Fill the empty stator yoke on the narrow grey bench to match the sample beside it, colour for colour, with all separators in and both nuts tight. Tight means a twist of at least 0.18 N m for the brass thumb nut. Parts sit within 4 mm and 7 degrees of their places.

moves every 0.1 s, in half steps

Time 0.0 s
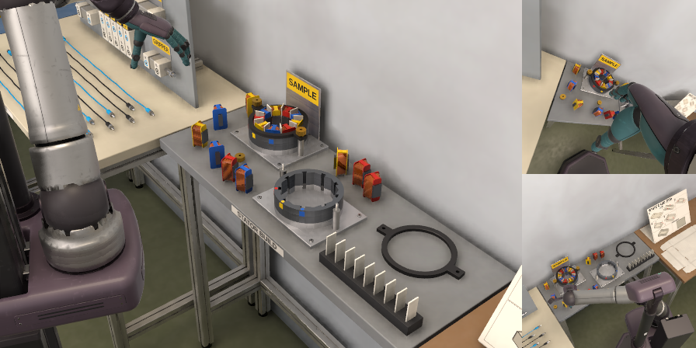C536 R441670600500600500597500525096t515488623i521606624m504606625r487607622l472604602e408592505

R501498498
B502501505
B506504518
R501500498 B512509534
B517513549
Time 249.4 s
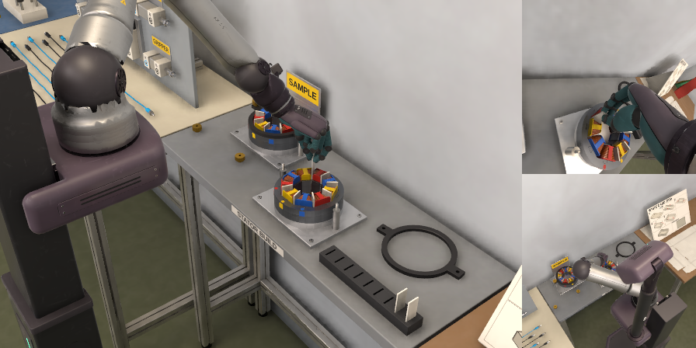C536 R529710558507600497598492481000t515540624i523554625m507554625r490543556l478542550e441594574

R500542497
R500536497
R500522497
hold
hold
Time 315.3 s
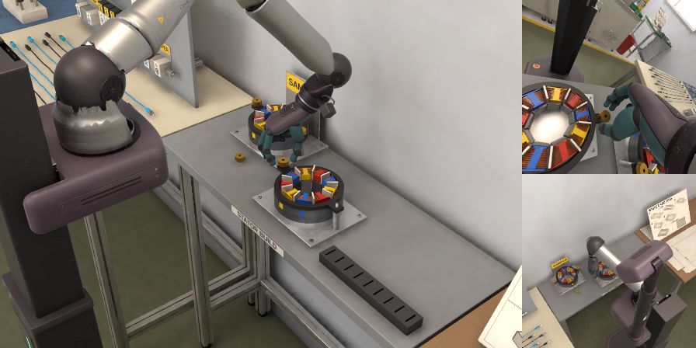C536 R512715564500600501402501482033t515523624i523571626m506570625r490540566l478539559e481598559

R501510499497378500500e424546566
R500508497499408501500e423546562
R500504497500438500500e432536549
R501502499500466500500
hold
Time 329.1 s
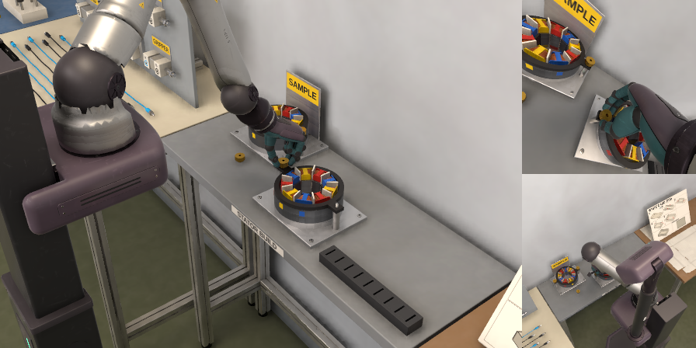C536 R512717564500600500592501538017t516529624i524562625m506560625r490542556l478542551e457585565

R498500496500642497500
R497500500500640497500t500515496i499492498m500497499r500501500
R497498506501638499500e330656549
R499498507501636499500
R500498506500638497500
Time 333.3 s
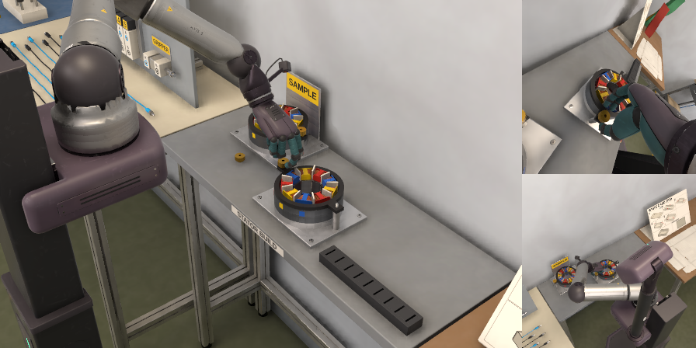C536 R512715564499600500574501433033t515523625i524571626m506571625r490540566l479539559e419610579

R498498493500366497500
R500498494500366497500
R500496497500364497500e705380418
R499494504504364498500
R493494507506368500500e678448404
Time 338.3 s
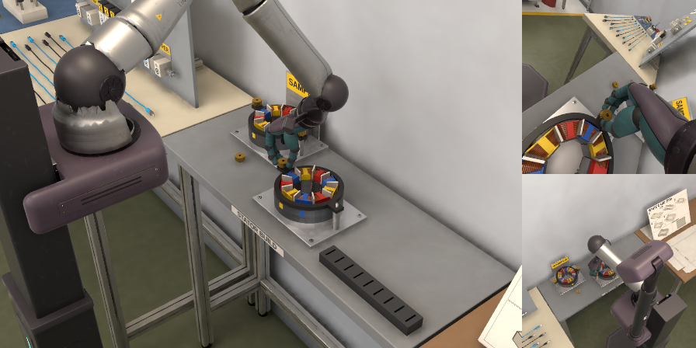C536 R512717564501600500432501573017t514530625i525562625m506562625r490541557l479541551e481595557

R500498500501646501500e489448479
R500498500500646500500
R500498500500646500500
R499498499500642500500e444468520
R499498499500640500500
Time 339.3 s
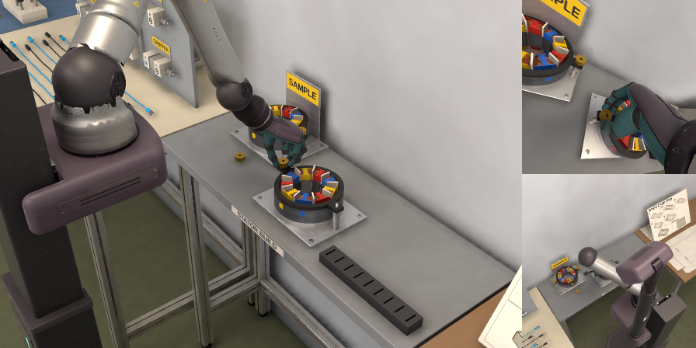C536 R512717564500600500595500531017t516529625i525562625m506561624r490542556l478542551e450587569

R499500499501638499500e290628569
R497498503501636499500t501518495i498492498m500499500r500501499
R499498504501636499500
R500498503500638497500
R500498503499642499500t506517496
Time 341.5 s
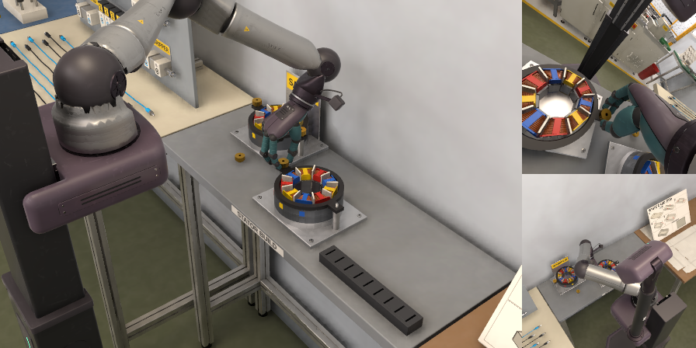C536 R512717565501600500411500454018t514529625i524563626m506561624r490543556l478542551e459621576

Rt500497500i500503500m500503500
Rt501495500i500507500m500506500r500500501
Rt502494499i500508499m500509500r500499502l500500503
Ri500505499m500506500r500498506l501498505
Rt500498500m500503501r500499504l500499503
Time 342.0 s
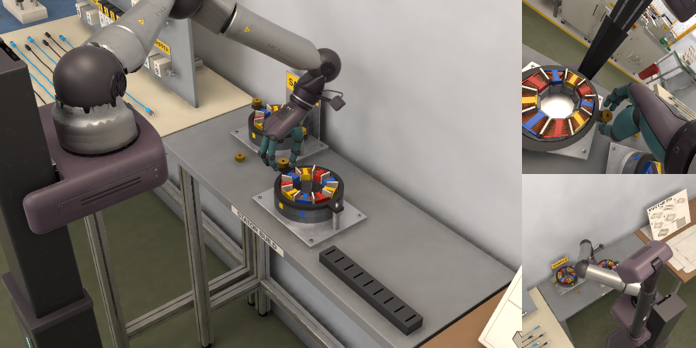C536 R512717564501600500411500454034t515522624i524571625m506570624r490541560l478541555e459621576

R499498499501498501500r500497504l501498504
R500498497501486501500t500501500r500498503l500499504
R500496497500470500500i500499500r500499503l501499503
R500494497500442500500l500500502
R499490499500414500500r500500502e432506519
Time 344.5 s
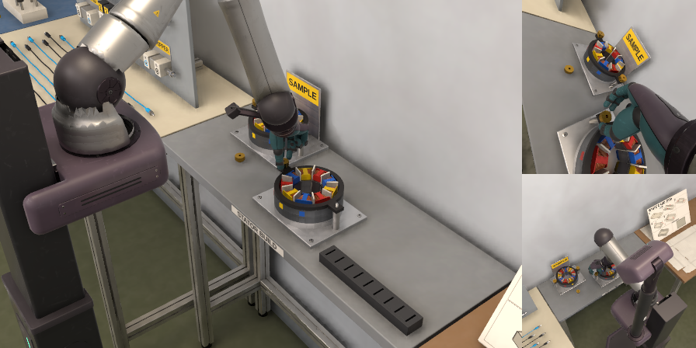C536 R512717565501600500520500598032t515523624i524570625m506570625r490540566l478539559e481582549

R498504493500460503500
hold
hold
hold
hold
Rt500504500i500496500m500495500
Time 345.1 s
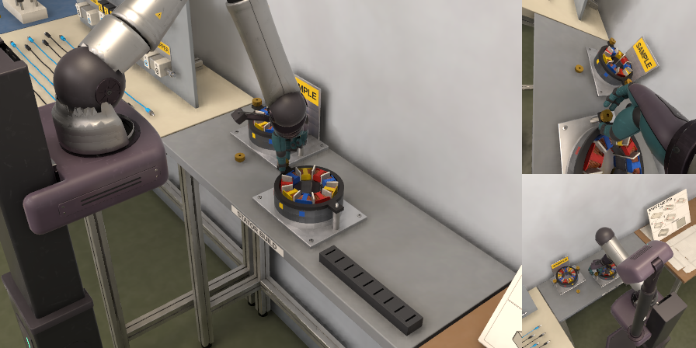C536 R512717564500600500507500600032t515523624i524570625m506570625r490540566l478539559e484584547

hold
Rt500504500i500496500m500495500
Rt500504500i500496500m500495500
Ri500496500m500495500
Rt500501500i500496500m500494500
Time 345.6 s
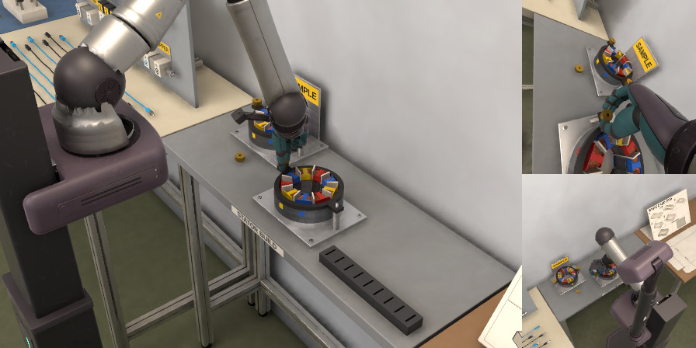C536 R512717564500600500507500600021t515528624i524563625m506563626r490540566l478539559e484584547

Rt500499500i500495500m500500499
Rt500503500i499499500m500497499
Rt501517495i498494498m500492496r500500498l501500499
Rt502526491i498490496m500487494r500500497l501500497
hold
Ri498489496m499487495r500500497l501500497
Rr500500497
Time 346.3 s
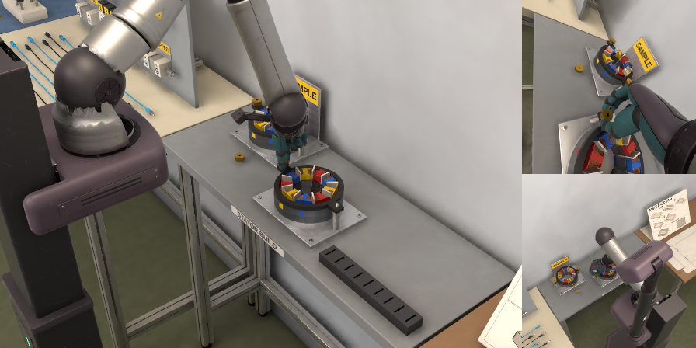C536 R512717564500600500507500600017t515530624i524561625m507562625r490540563l479539556e484584547

Rl500500498
R500498500500506500500r500500497l500500498
R500498500501528499500
R501498499501550499500r500501497l500501498e481492512
R501498499500564500500t503524491l500501498
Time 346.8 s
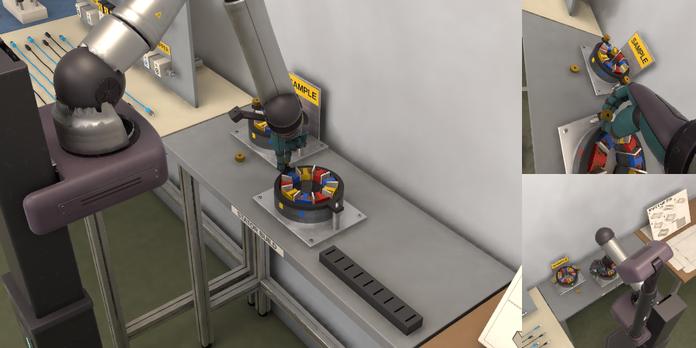C536 R512717564500600500521500598017t515530624i524561625m506561625r490540559l479540553e483583548

R501498499500568500500t503526490i498488496m500487494r500501498
R501498499500564500500t502524491i498489496r500501498l500501499
R500498497500560500500t502527490i498487496m500486494l500501499
R500498497500556500500t502529488i498487495m499486493r499501499
R500498497500556500500t502528490i498488496m499486494r499502499
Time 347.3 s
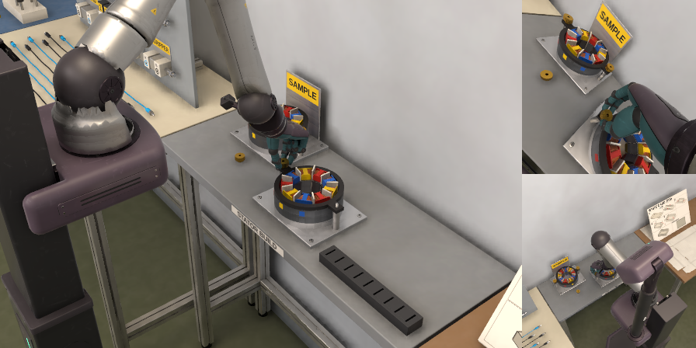C536 R512717564500600500563500578016t515530624i524561625m506561625r490541556l478541551e476582553

R500498497500554500500t502523492i498490497m499488495
R500498497499554499500t502524491i498490496
R500498497499552499500t503528489i497488495m500486493
R500498497499552499500t504531488i497486495m500485493
R501498496500550500500t505532486i497486494m500484492
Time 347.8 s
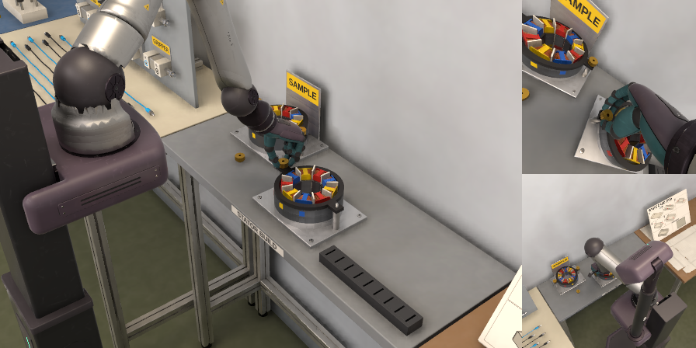C536 R512717565500600500588500548016t514530624i524561625m505561625r490543556l478542551e464583561

R501498496501548499500i497485494
R501498496501544499500t505532486
R500498497500538500500
R500498497500530500500
R500498497500522500500
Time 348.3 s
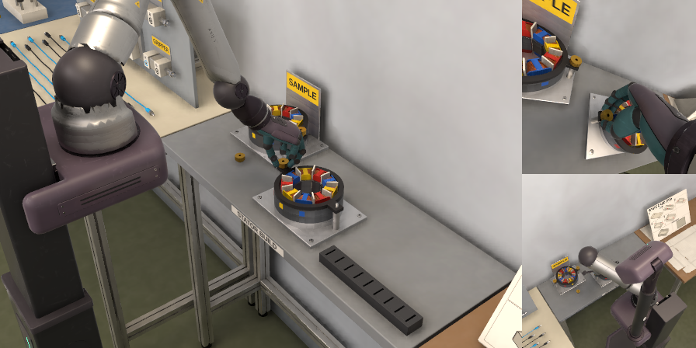C536 R512717565500600500598500521016t513530624i524561625m506561625r490543556l478542551e453585567

hold
Rt508532486
hold
hold
hold
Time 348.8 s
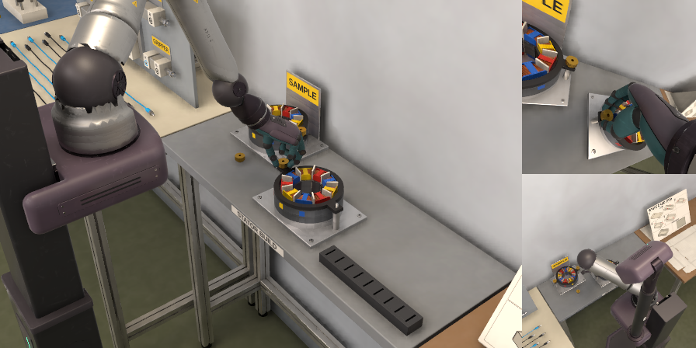C536 R512717565500600500599500514016t512530624i524561625m506562626r490543556l478542551e450586568

hold
hold
Rt509532486m499483492
hold
hold
hold
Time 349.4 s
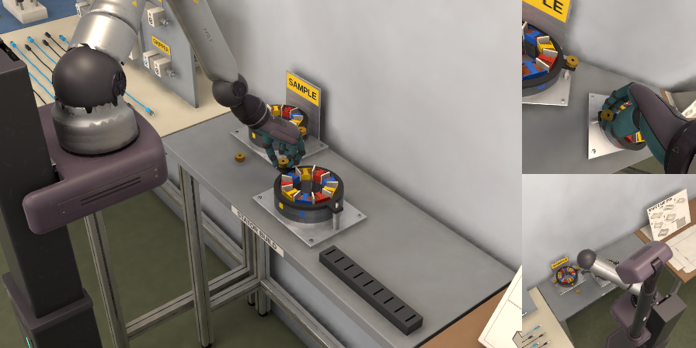C536 R512717565500600500599500514015t514531624i524561625m504561625r490543556l478542551e450586568

Rt505522492i498490496m501489495
Rt501505499i499498499m501497499
Rt500498500i500501500m500502500
Rt500497500i500503500m499504500
Rt500495500i500506500m499507500r500500501l500500501
Rt501494500i500509500m501508500r500498504
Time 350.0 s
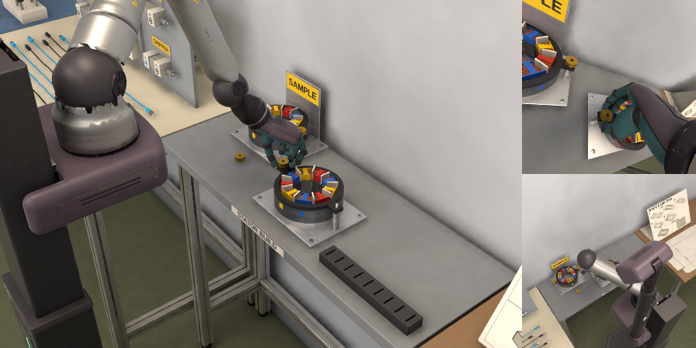C536 R512717564500600500599500514026t514526624i524566625m504567626r490543556l478542552e450586568

Ri500506500m502505500r500499503l501498505
Rt501498500r500498506l500499503
R500498497500496500500t501500500l501498505
R500498497500486500500r500500504l501499504
R501500496500468500500r500500502l501499504e544490481
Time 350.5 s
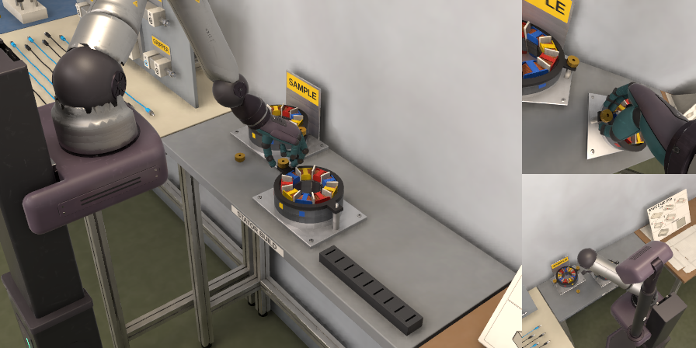C536 R512717564500600500598500518033t515523624i524571625m506570626r490541564l479539558e451585568

R501500496500438500500r500500502
R500500497500412500500r500500502
R499498499501398501500
R496498499501398501500r500500501e608488428
R496496499501418501500
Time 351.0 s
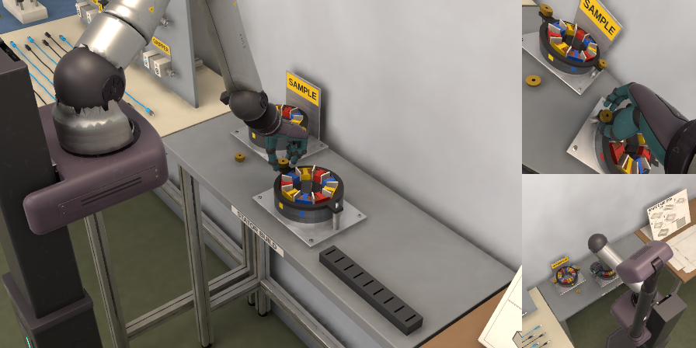C536 R512718564501600499573500569033t515523624i524571625m506570626r490541566l479539560e472582556

R497496497501444501500
R497498497501470501500m501500500
hold
hold
hold
Rt500502501i500499501m500497500
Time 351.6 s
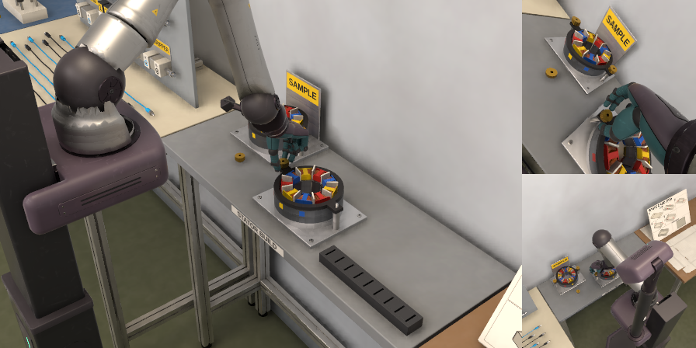C536 R512717564500600500553500585033t515523624i524571625m506570626r490540566l479539560e478582551

Rt500504501i500496501m500494500
Rt500505500
Rt500507500i500493500m500494500
Rt500506500i500493500m500494500
Rt500502500i499493500m500499500
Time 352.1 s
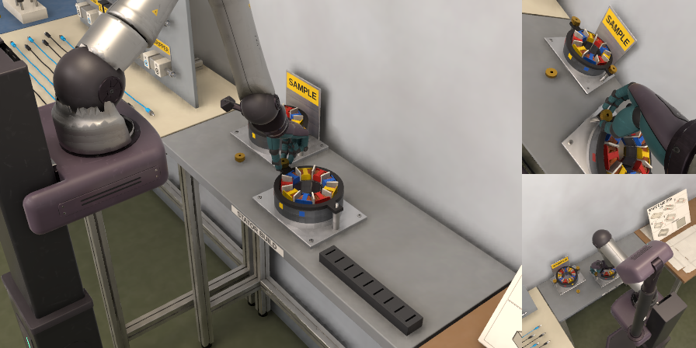C536 R512717564500600500553500585020t515528625i524564626m507563626r490540566l479539560e478582551

Rt500500499m500500499
Rt501512496i499494498m499494497r500500499l500500499
Rt502524492i498489496m499488495r500500497l500500497
Rt502527491i498488495m499487495l501500497
Rr500500497
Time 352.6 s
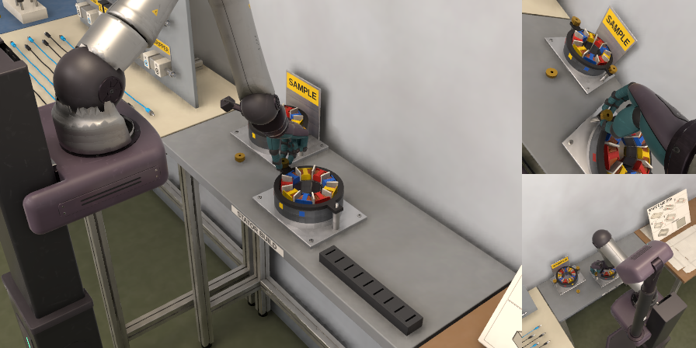C536 R512717564500600500553500585017t515530624i524561626m506562625r490540563l479539557e478582551

Rr500500497l501501497
R501498499i498488496m500488495
Rr500500497
Rr500501497l500500498
R501498499501508499500t503526491l500500498
R501498499501520499500t504529489i497487495m500486494r500501497l500501498
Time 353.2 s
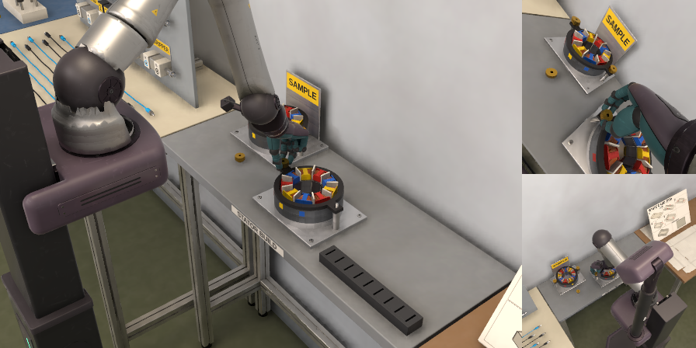C536 R512717564500600500554500584016t514530624i525561625m506562625r490541559l479540553e478582551

R501498499500534500500t504532486i497485494m500485493
R501498499501544501500t505534485i496484493m499484492r500501498l500501499
R503498497500550500500l500501499
R503498497500552500500t508534485i496485494m499483492r500501499
R504498496500554500500t510534485
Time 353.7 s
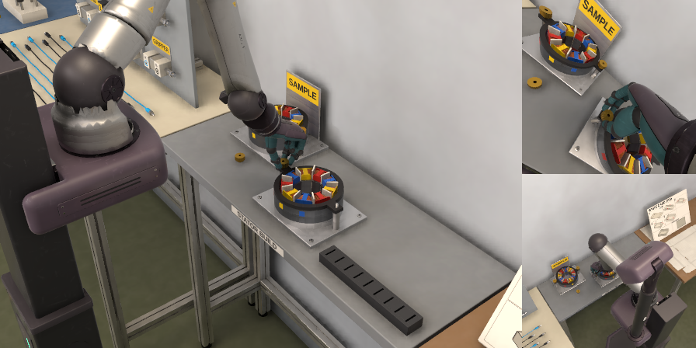C536 R512717565500600500576500565015t510531624i524560625m505562625r490542556l478542551e471582556

R504498496501556499500
R501498496501554499500
R501498496499552499500t513534485
R501498496500546500500
R501498496500542500500t515534485
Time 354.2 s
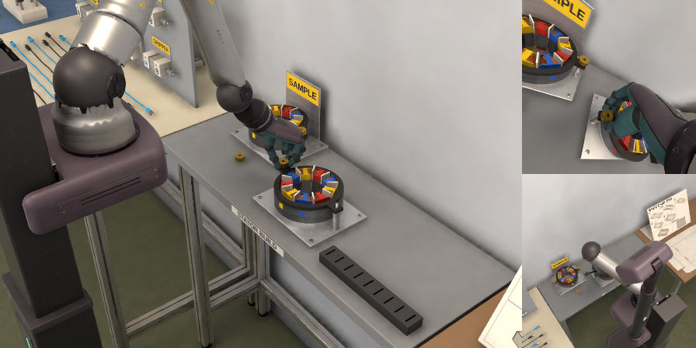C536 R512717565500600500595500532015t508531624i524560625m507562625r490542556l478542551e459583564

R501498496500534500500
R501498496499528499500t517535485i497485494
R500498497499518499500
hold
Rt518535484
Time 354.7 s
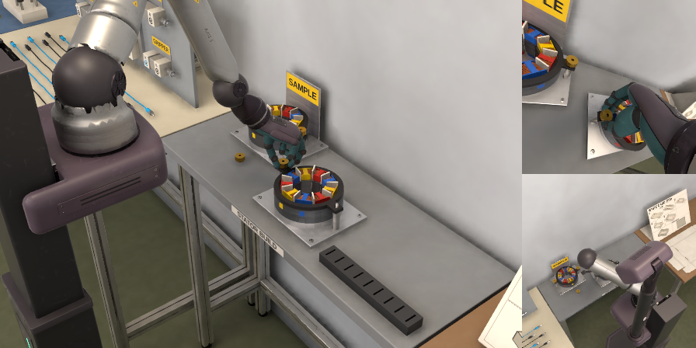C536 R512717564500600500599500515015t508531624i524560625m507562625r490542556l478542551e451586568

hold
Rt519535484i496484494
hold
Rt520535483i496484493m499482491
hold
Ri496482492m498484492
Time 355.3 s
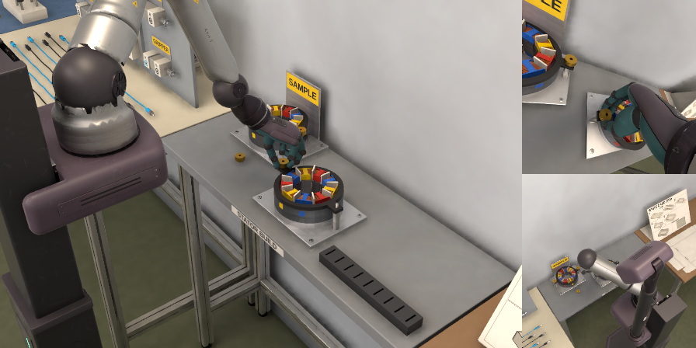C536 R512717564500600500599500514015t511531624i524562625m508561625r490542556l478542551e451586568

R500498503
hold
Rt519535483i496479491m501490495
hold
hold
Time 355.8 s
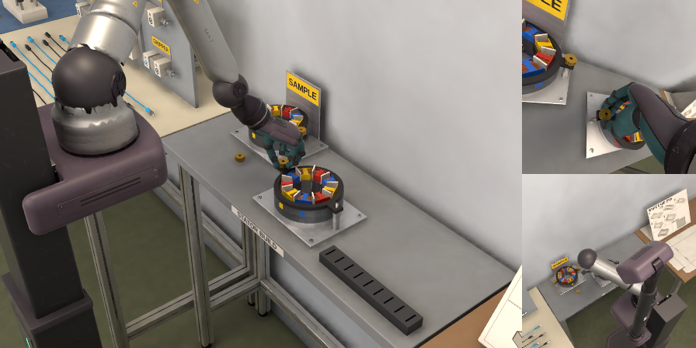C536 R512717564500600499599500514014t512531624i524562626m505557624r490542556l478542551e451586568

hold
Rt514532487i496481493m500491496
Rt508515495i498491497m500496498
Rt500499500i500501500m500501500
Rt500498500i500503500m500502500
Rt501496500i500505500m500504500
Rt503492500i500509500m500510501r500498502l500499501
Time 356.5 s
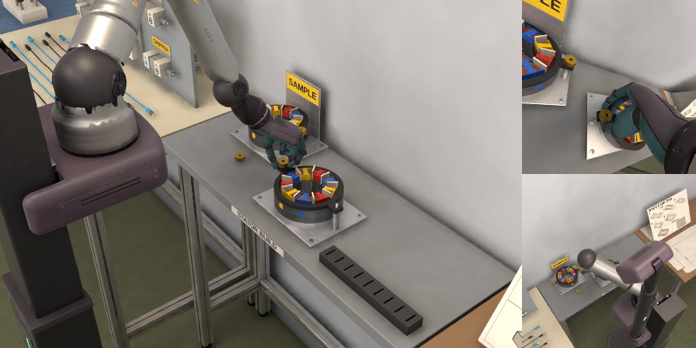C536 R512717564500600500599500514023t511526624i524567626m505562624r490542556l478542551e451586568

Rt504493500i500506500m501512501r500498506l501498505
Rt503496500i499503500m501510501l500499504
Rt501500500i499499500m501503500l500499503
R498498496501492501500t501502500m500499500r500500502l500500502
R500498497501482501500t500502500r500500502
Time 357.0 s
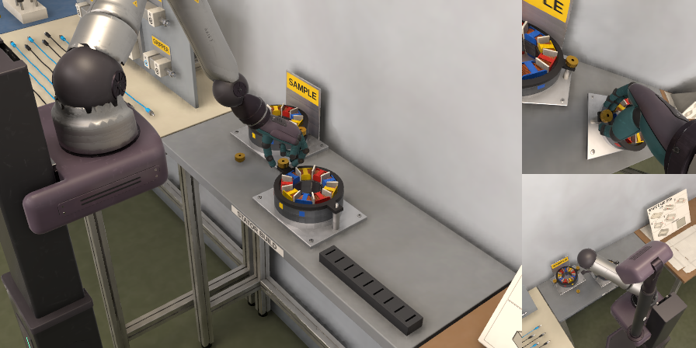C536 R512717565500600500599500515034t515522624i524570626m507571625r490540562l478540556e451585568

R500498497500458500500r500500502l500500502e562484470
R500500497500432500500r500500502
R500500497500412500500r500500502l500500502e609484439
R499498499501404501500r500500502
R497498497501416501500l501500501
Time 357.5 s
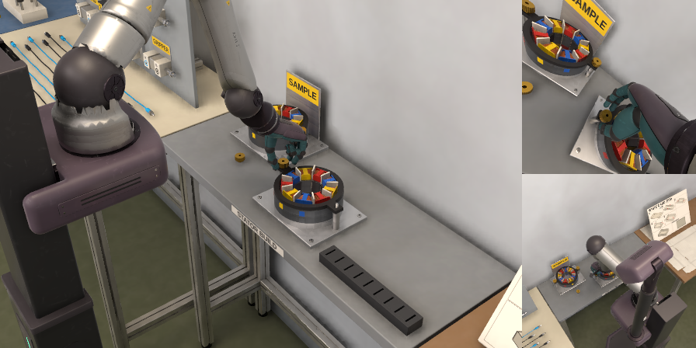C536 R512717564500600499581500559032t515523624i523570626m506570625r490540565l478540559e469582558

R497496497501438501500
R497498497501464501500l501499501
R497498497501482501500
hold
hold
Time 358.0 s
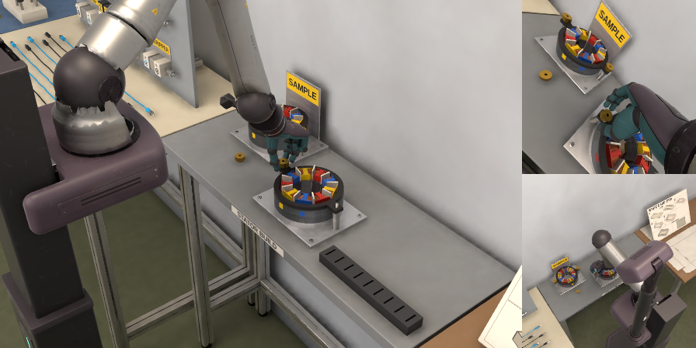C536 R512717564500600500560500580032t515523624i523570626m506570625r490540566l479539560e477581551

hold
Rt500502500i500497500m500498500
Rt500505500i500494500m500495500
Ri500494500
Rt500504500i500494500m500495500
Rt500504500i500494500m500495500
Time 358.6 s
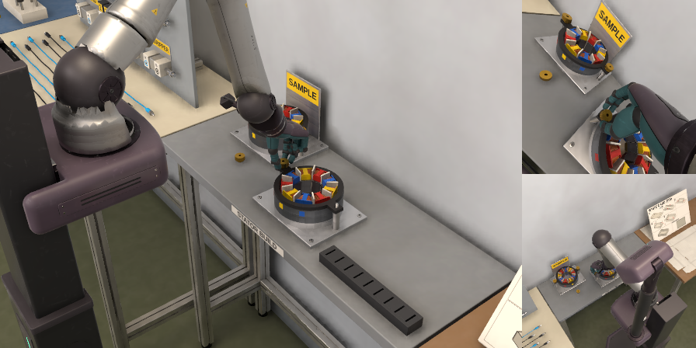C536 R512717564500600500560500580023t515527624i523564626m506566625r490540566l479539560e478581551

Rt500504500i500494500m500495500
Rt500502499i500497499m500499499
R500500497t501515496i499492497m500494497r500500498l500501498
Rt503527489i498487494m499488494r500500497l500500497
Rt504533486i497484493m499485493
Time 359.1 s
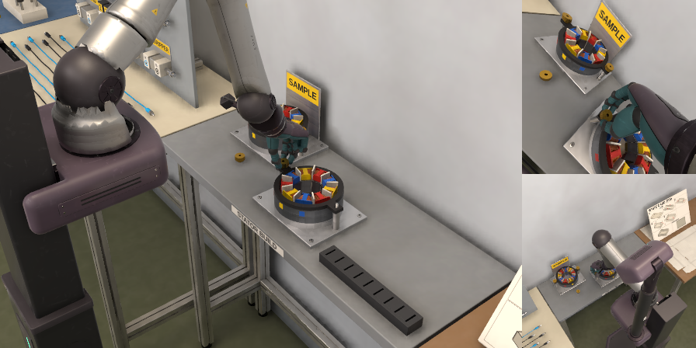C536 R512717564500600500560500580016t515530624i524560625m506563625r490540564l479539557e478581551

Rr500500497l501500497
Ri497483494m500485493r500500497
Rl501501498
Rr500500497l500500498
hold
R501498499501514499500r500500497l500500498
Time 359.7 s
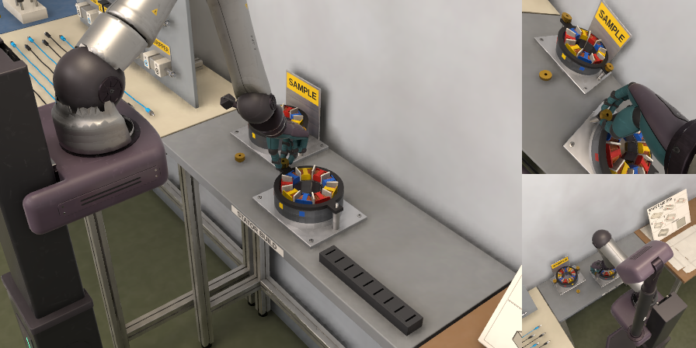C536 R512717564500600500560500580016t516530624i526560625m507562625r491540559l479539554e478581551

R501498499501532499500
R501498499500548500500e454504536
R501498499500554500500r499501499l500501499
R501498499500554500500
R501498499501554499500
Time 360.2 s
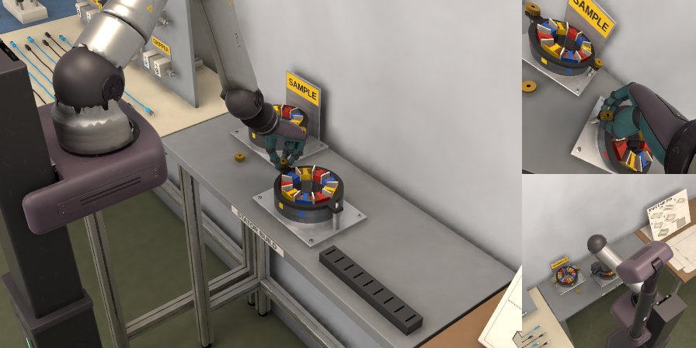C536 R512717565500600500582500558014t511531624i526558625m507562625r490541557l479540552e469582558

R503498497501552499500t510532486r500501499l500501499
R503498494500552500500
R503498494500548500500
R503498494500544500500t515532486i495487494m498484493r500502499
R503498494499536499500t518532486
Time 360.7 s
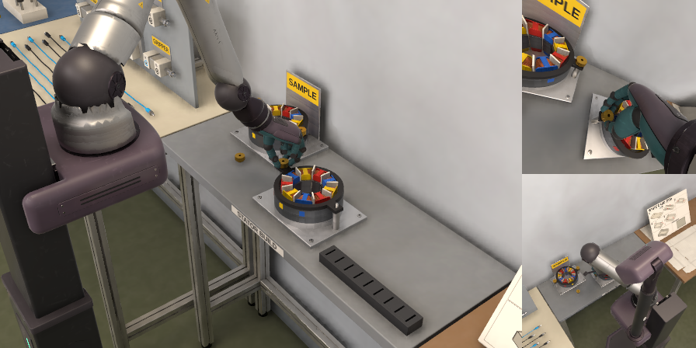C536 R512717565500600501596500527013t505532623i526556625m507563625r490542556l478541551e457584565

R504498493499528499500
R504496493500520500500t521532486m500483492
R504496490500512500500
Rt522533485i496487494
hold
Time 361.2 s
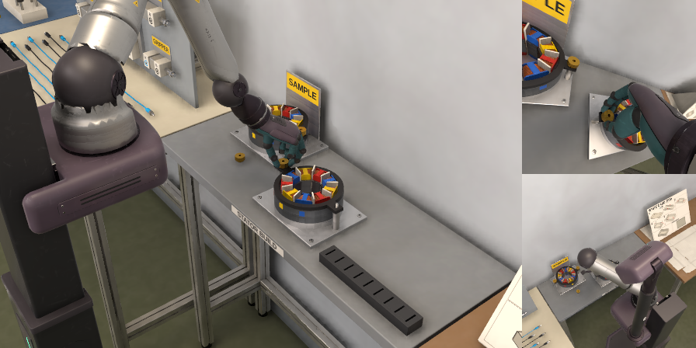C536 R512717565500600501599500515013t506532623i525557625m508563625r490543556l478541551e452585568

R502498491t523533485i495486494
hold
Rt521534484i496482492
R500498500
hold
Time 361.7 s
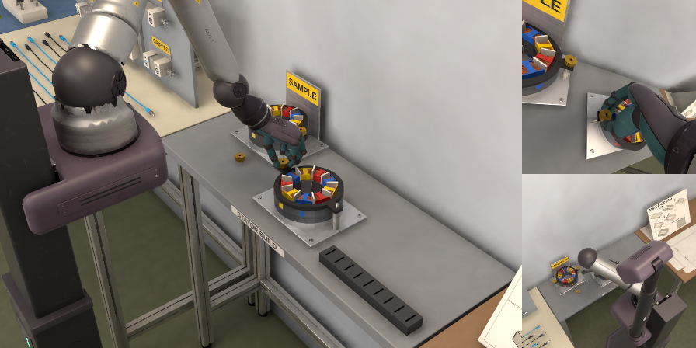C536 R512717564500600500599500514015t511531624i525560625m508561624r490543556l478541551e452585568

Rt519534484i495480491m497486493
hold
Ri494479491m499489495
Rm500492496
hold
